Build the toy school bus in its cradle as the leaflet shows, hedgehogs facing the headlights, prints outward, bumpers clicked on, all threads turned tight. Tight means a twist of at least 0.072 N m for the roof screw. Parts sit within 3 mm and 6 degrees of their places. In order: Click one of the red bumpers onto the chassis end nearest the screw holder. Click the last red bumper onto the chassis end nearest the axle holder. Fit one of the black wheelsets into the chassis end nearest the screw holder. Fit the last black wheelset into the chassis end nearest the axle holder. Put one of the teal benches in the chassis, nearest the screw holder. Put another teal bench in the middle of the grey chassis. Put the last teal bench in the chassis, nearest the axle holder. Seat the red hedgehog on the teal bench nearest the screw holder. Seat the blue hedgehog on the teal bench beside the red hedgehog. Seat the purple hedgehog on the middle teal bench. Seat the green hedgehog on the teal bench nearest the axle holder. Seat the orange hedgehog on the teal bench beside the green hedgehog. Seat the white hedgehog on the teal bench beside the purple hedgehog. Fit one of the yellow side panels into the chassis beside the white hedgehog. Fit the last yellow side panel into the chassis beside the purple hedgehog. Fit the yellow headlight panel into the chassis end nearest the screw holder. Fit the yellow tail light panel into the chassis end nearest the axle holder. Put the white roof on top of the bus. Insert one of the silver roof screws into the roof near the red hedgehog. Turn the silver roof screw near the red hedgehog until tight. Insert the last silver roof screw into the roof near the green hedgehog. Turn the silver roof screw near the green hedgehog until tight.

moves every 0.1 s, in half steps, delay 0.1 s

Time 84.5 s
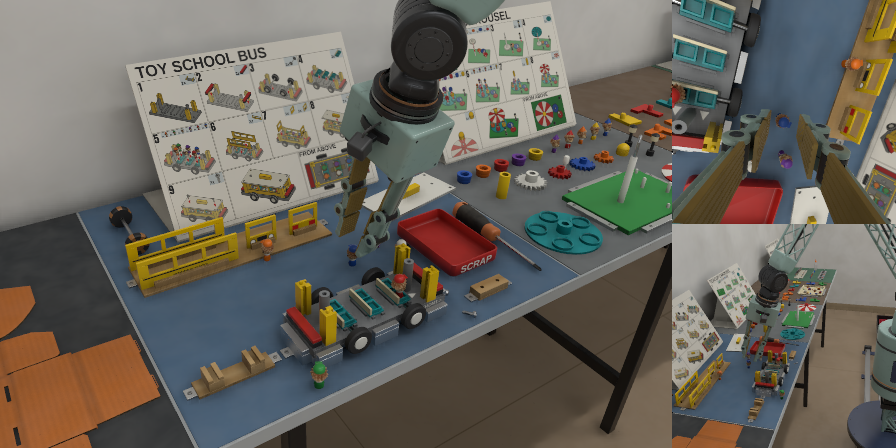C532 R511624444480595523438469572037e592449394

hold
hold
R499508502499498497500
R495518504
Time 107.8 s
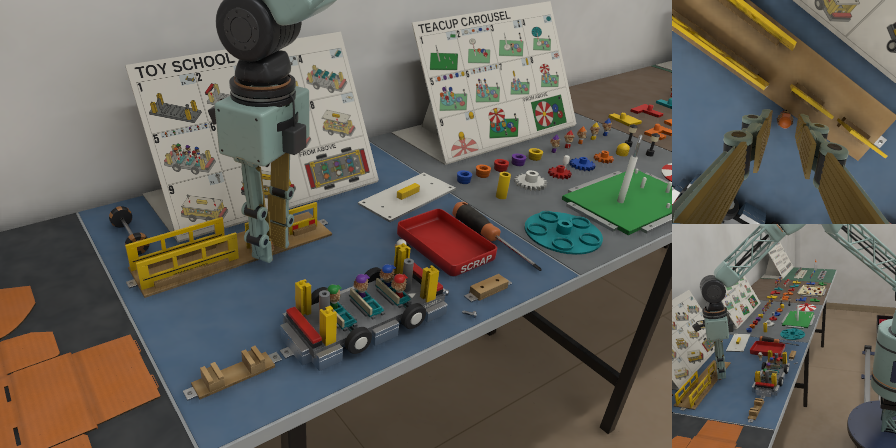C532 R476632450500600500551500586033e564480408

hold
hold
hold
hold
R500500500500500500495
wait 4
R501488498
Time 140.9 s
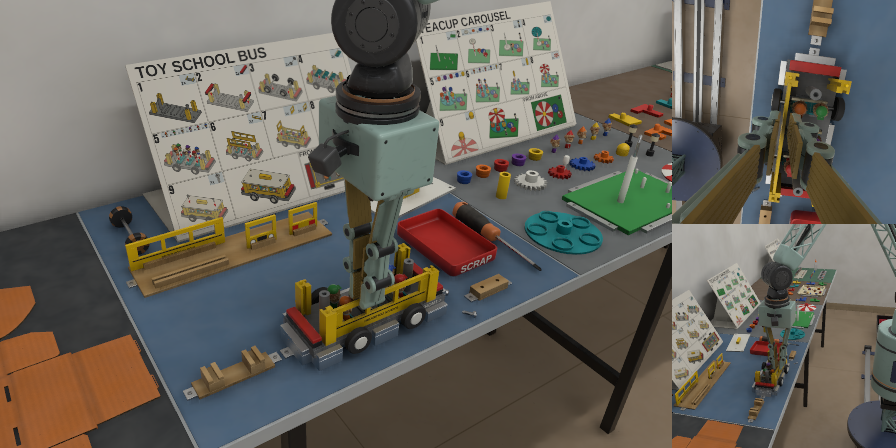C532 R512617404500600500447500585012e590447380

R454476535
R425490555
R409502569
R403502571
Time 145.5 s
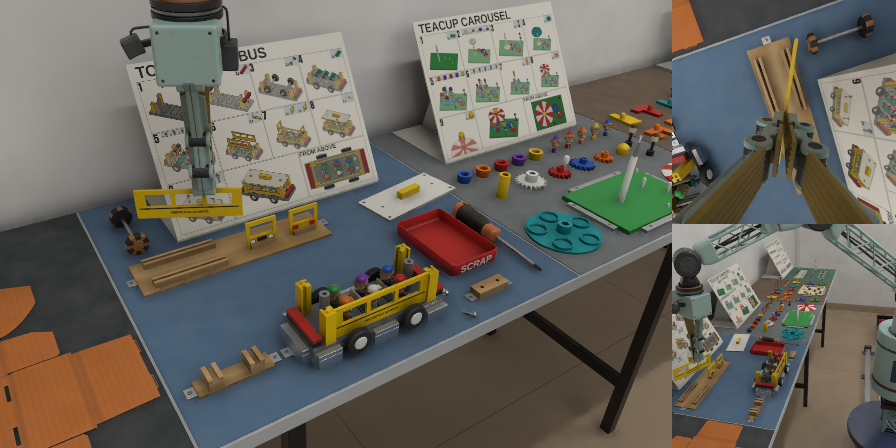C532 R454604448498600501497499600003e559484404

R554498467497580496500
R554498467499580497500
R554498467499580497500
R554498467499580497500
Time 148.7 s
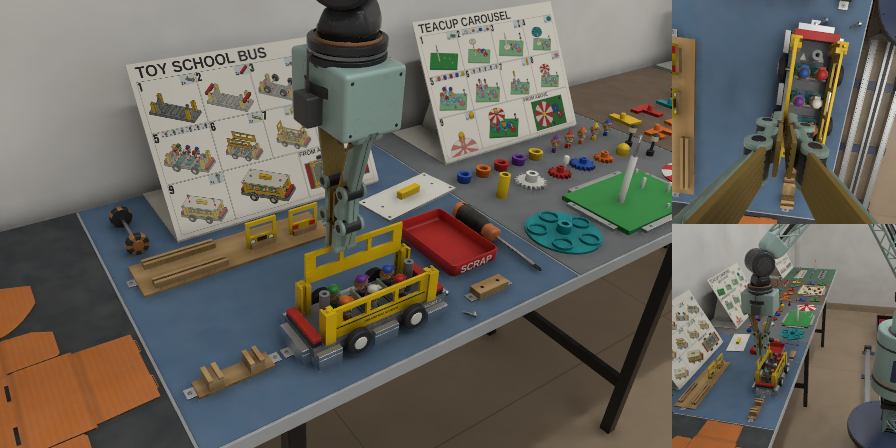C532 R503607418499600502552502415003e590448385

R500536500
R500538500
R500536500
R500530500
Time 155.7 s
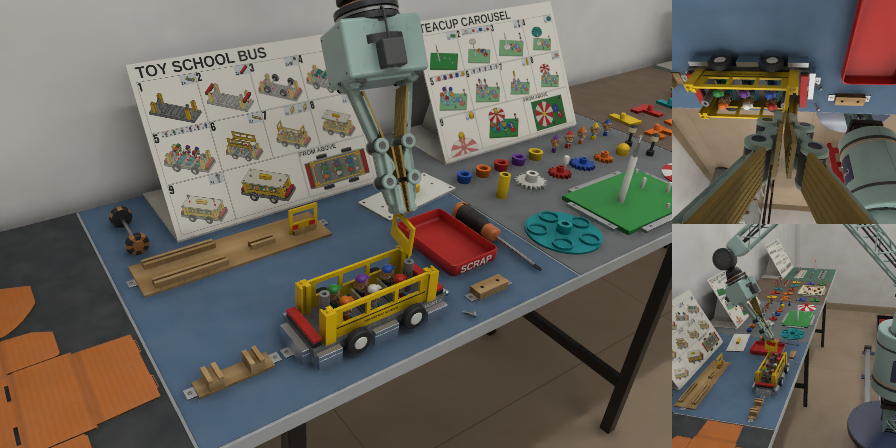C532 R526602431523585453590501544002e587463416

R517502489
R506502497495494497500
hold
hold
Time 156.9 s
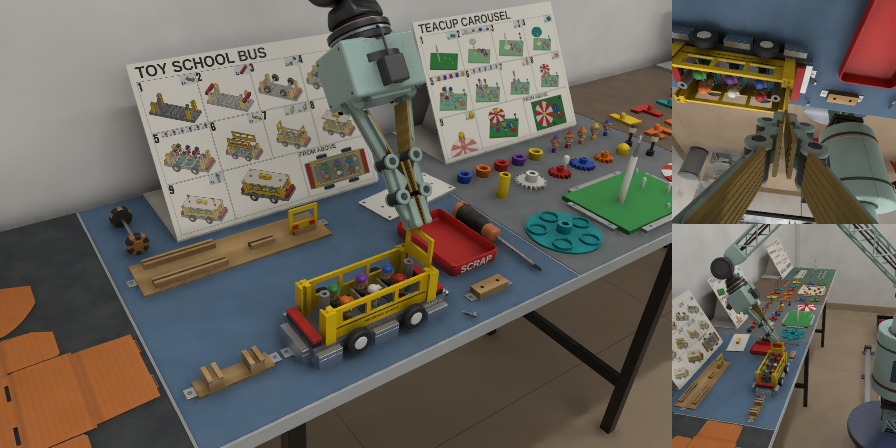C532 R529606430531582452584500554002e582467417

hold
hold
R500512500
R500524500
R500536500
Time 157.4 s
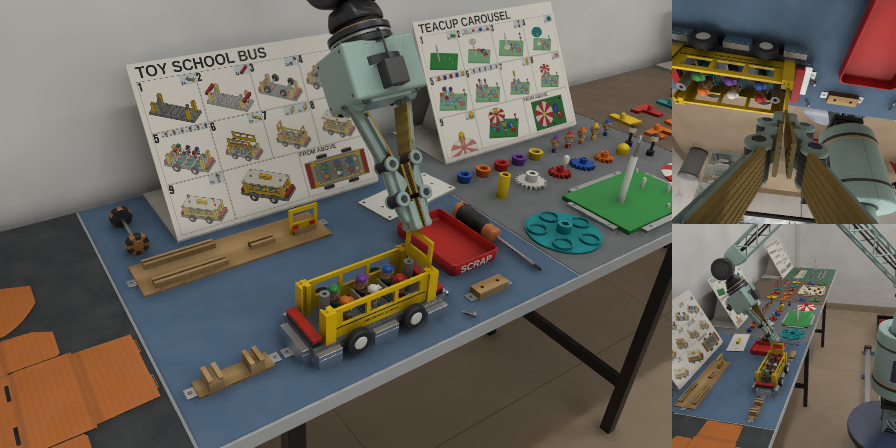C532 R529607430531582452584500554002e582468418

R500538500
R500534500
R500528500
R500522500
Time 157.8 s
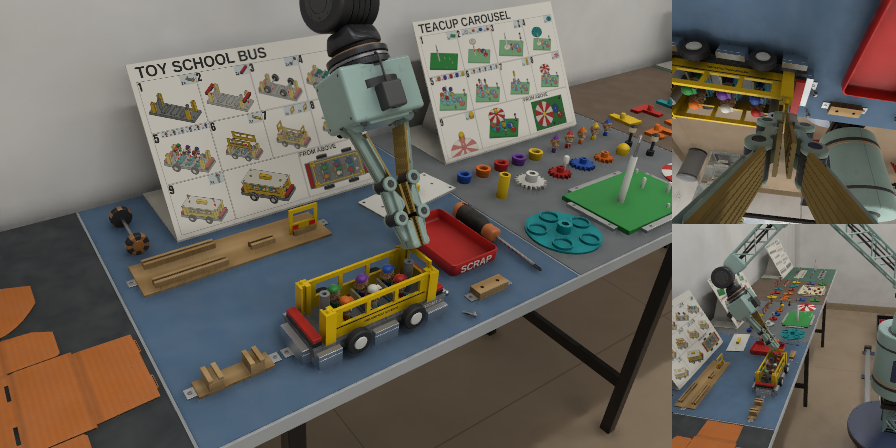C532 R529615430531582451584500554002e579472420

R500514500
R500506500
hold
hold
R500504500500500500510
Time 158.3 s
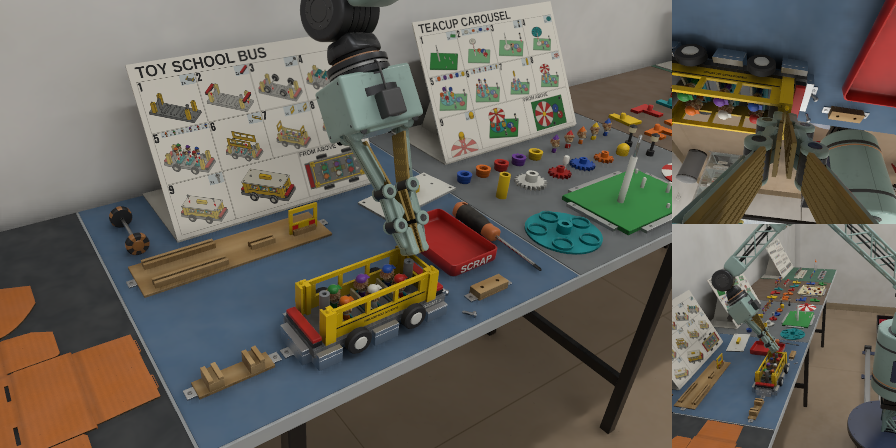C532 R529617430531582451584500554002e578473420

R500504500500500500506
hold
hold
R500492500
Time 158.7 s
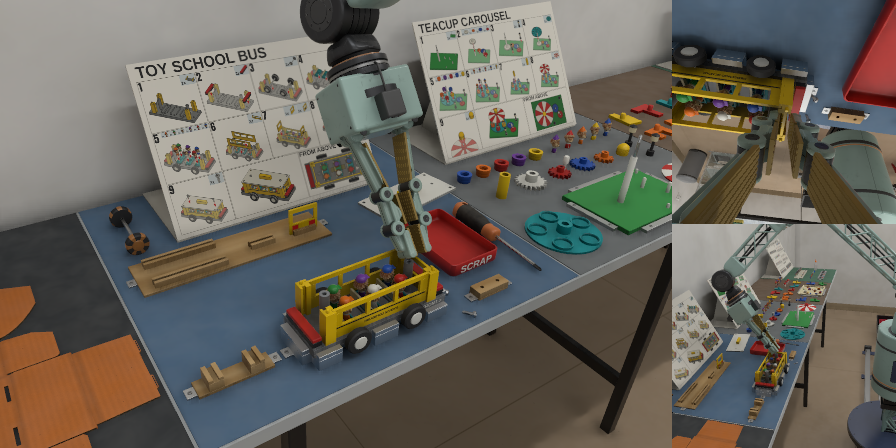C532 R529618430531582451584500554012e578473420

R500480500
R491462509503492504500
R474450523506476510500
R451456542510452515504
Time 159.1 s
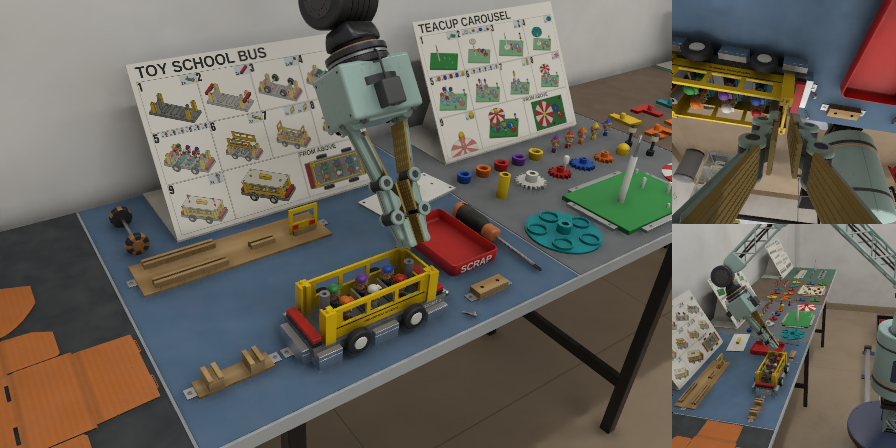C532 R528612431531583454582501557012e579471419

R429480562514428516500
R414498572513412514500
R411504577513408509500
R410502579514406503500
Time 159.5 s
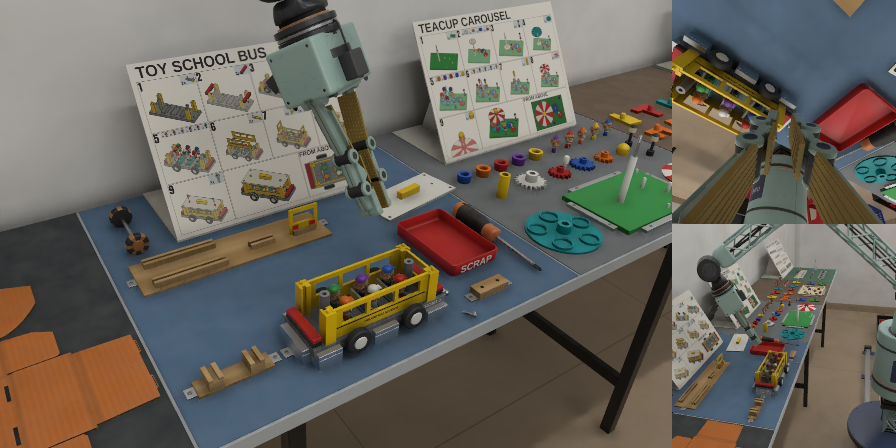C532 R513607444539589478542504591016e572474413

R410502579514406496500
R410506575511408488500
R414512572510412481500
R429526562510426481500
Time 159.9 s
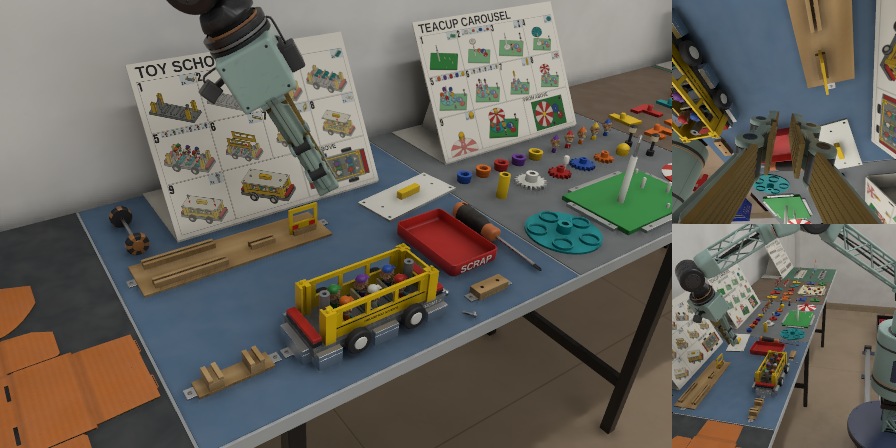C532 R494607461547588510478500598016e558488408

R451546542508448484500
R473554524507470490500
R485548510506484497500
R496528503
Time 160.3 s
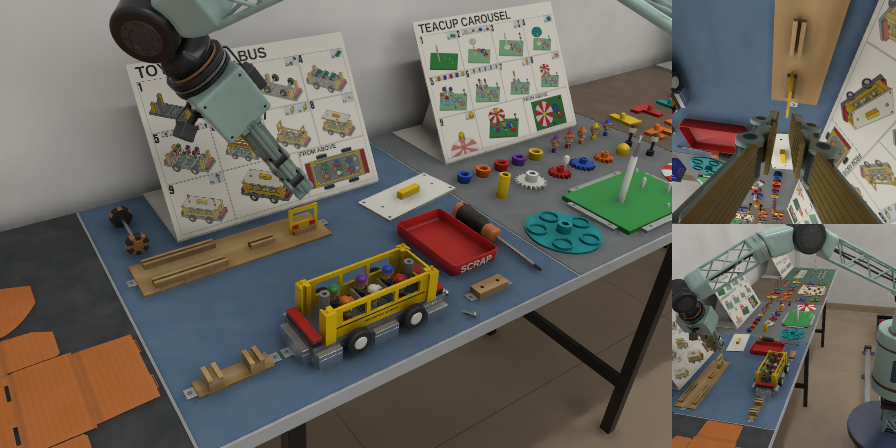C532 R485616468550582528449502586016e547503405

R500514500
hold
hold
hold
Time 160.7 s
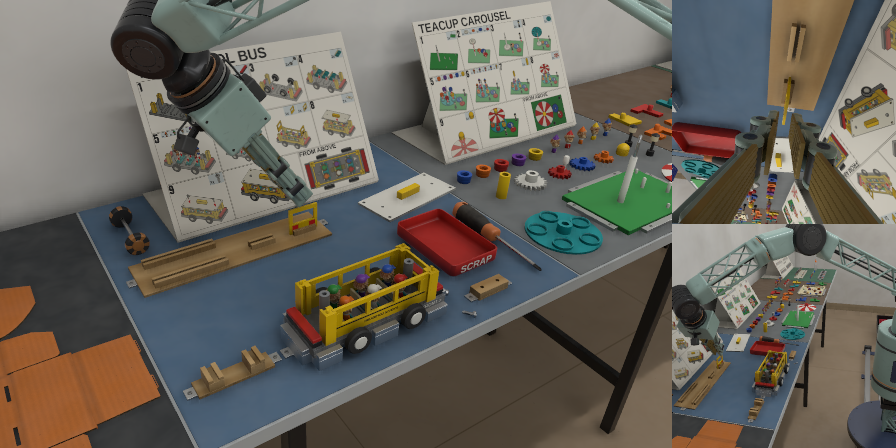C532 R485619469549582530447500585016e546504404

R500510500
R498518499
R497522501
R498520499
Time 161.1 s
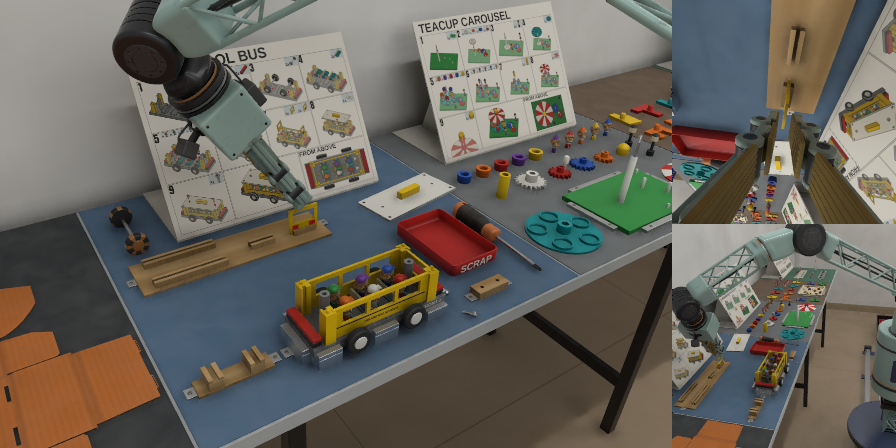C532 R485621469549582530447500585016e545505404

R500512500
hold
hold
R500498500500500500484
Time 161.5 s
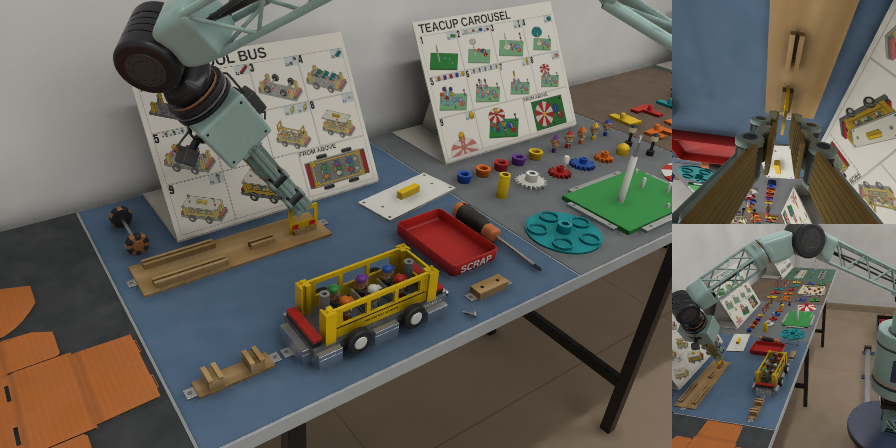C532 R485623469549582530447500585016e545507404

hold
R500500500
hold
hold
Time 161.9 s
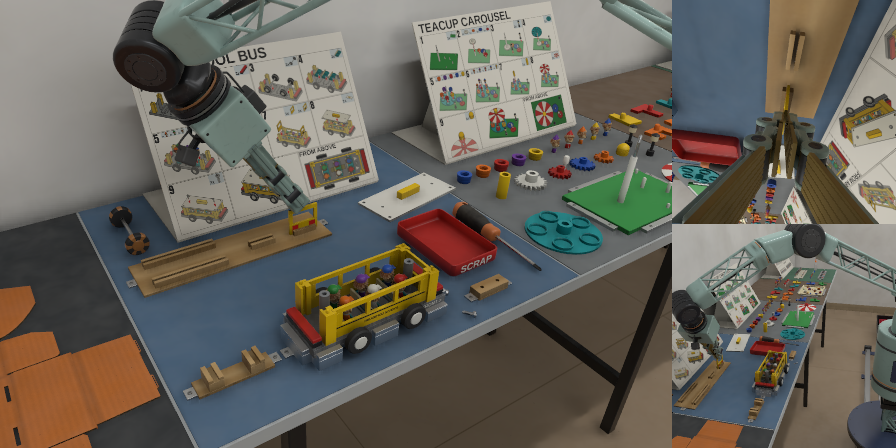C532 R485623469549582530447500585003e545506404

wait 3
R500490500
R500480500
R500466500
R501458498500502500500
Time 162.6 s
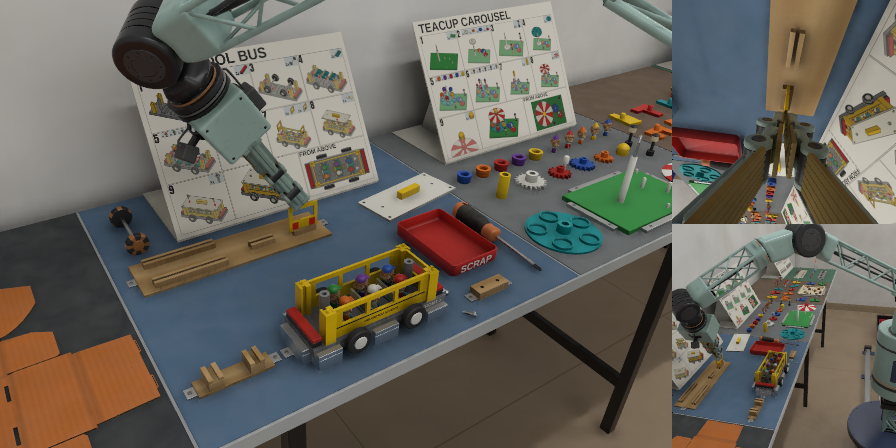C532 R485621469549582530447500585002e545505404

R502438488500508504500
R503424472499520506500
R508426443497540514500
R510448417495560518500
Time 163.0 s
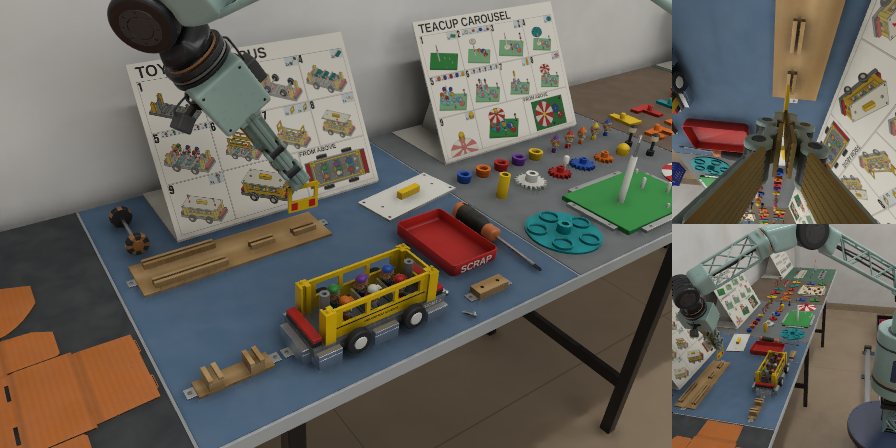C532 R485609466548584528453498588002e549498403

R514470397492576519500
R514490389490584515500
R515500388486588509500
R515502388484588505500
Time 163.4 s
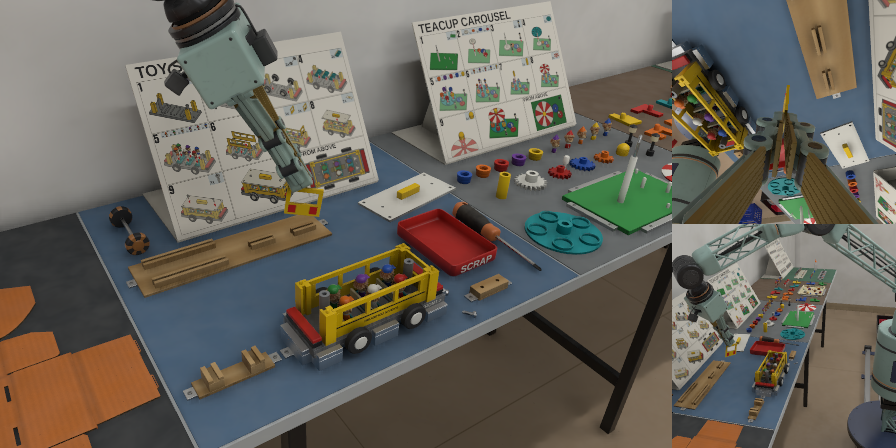C532 R488601446543590505501495600002e555488401

R515502388483588498500
R515498388481586492500
R511500395482578488500
R511500408481568485500
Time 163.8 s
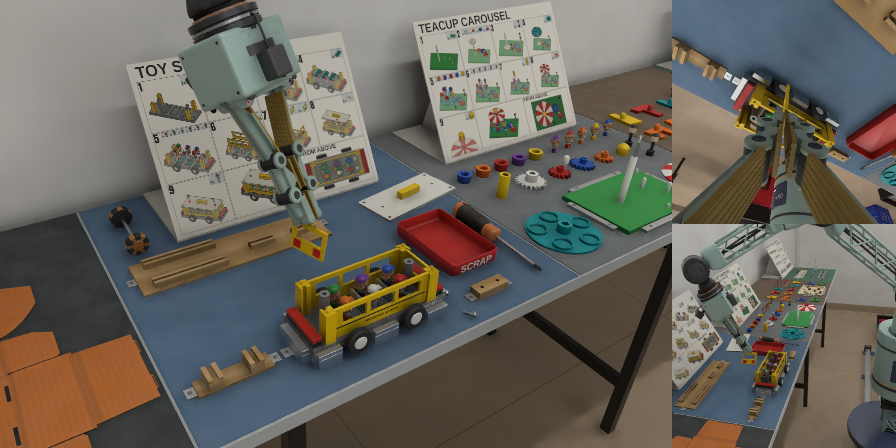C532 R491602422536589474558500581002e561481402

R507500436484550487500
R505500462487532491500
R503500481492516494500
R501502494
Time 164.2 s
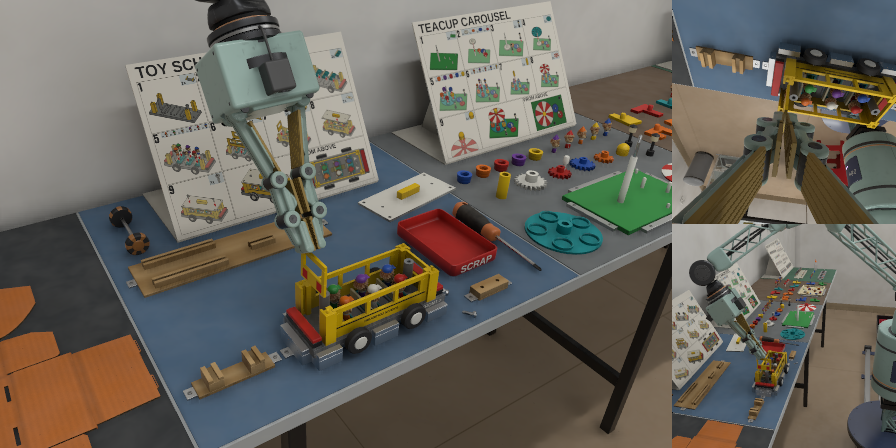C532 R492601408530583454584500555002e564479404

R500502500498502499500
hold
R500502500
R498508499502500496500
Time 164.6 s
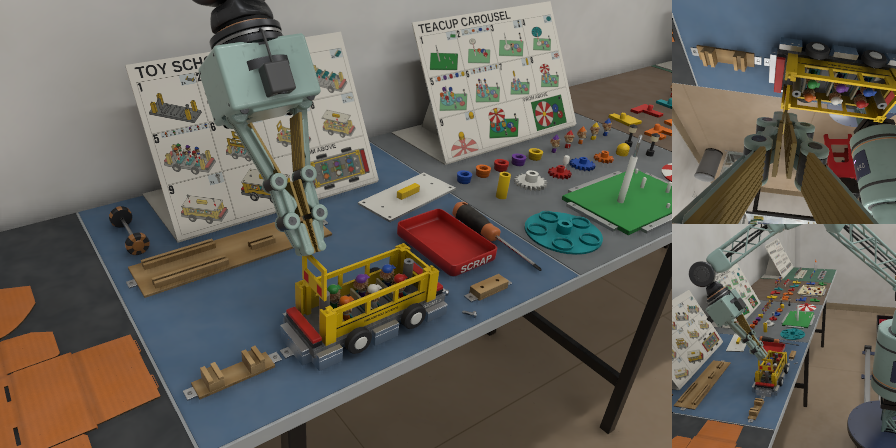C532 R493601407530582451585500552002e564479405

R498514499506500492500
R498518499506498492500
R498514499
R497510501501500498500
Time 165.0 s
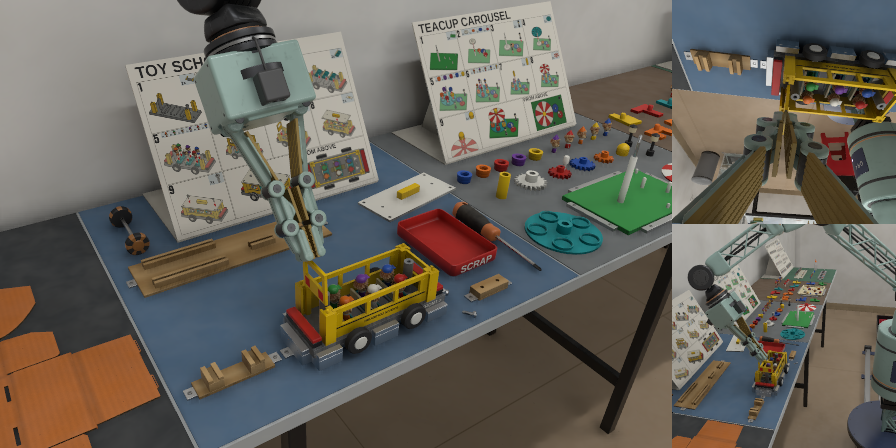C532 R492604407533582454585495552002e561482404

R500508500
R500508500
hold
hold
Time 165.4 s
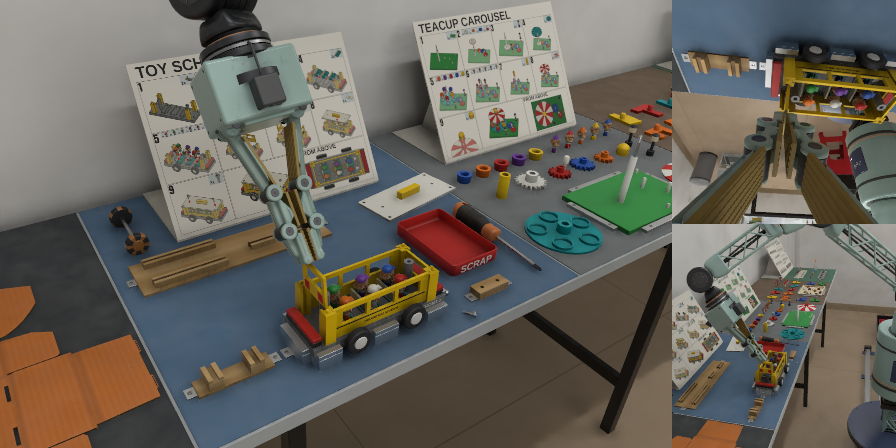C532 R492605407534582454585494553002e560483404

R502502501
R502496501
R502498501
R500504500
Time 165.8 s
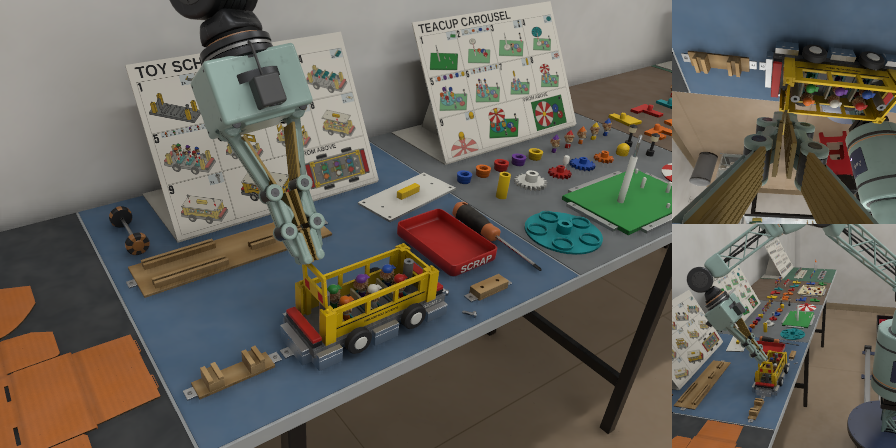C532 R492604407534582454585494552002e560482404

R500508500
R500508500
hold
hold
R502502501
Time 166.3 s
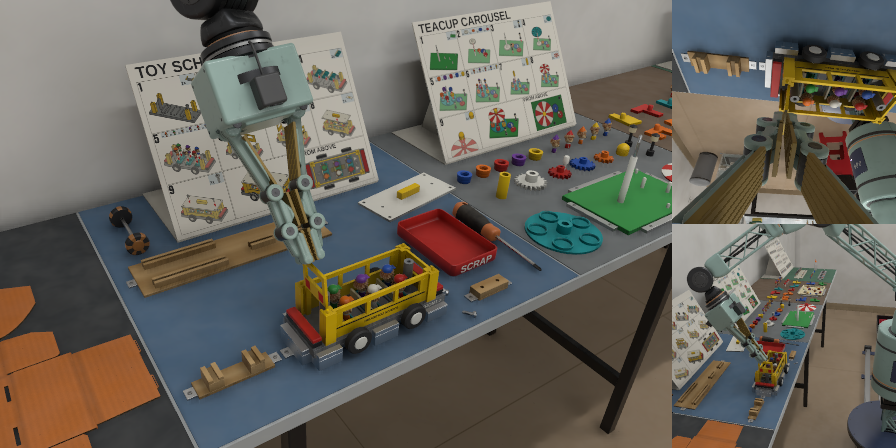C532 R492605407534582454585494552002e560483404

R502496501
R502498501
R500502500
R500508500
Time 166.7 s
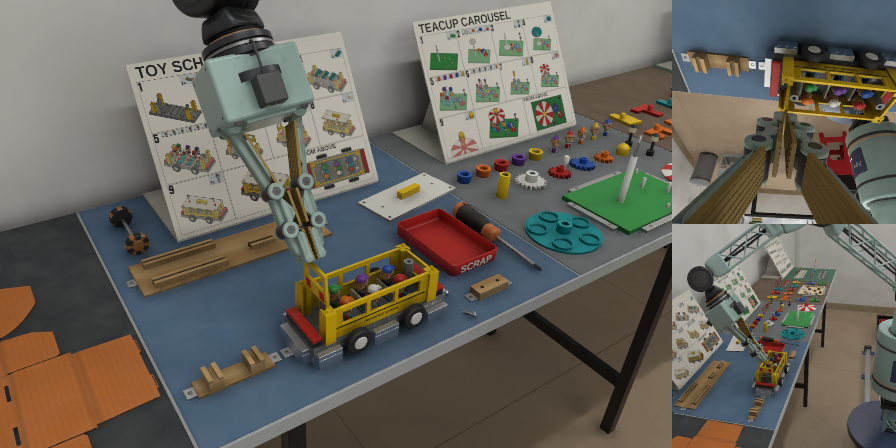C532 R492604407534582454585494552002e561482404

R500508500
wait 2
R499502497
R497496496
R497498496
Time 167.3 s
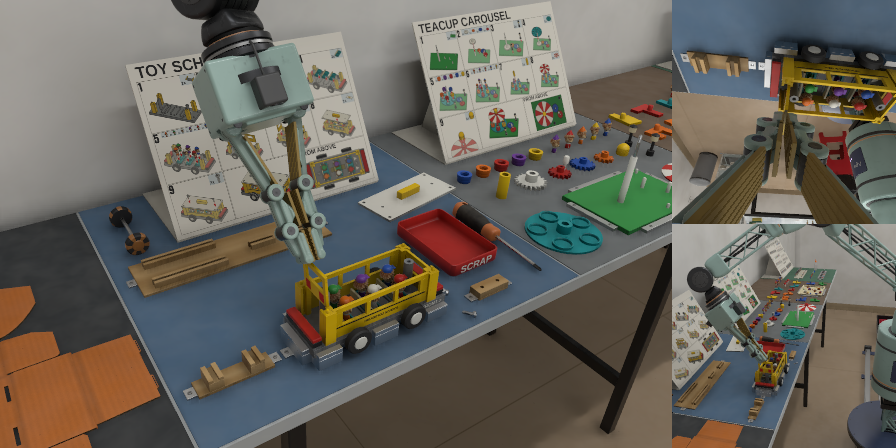C532 R492605407534582454585494552002e561482404

R498502499
R500508500498500499500
R500508500
R500508500
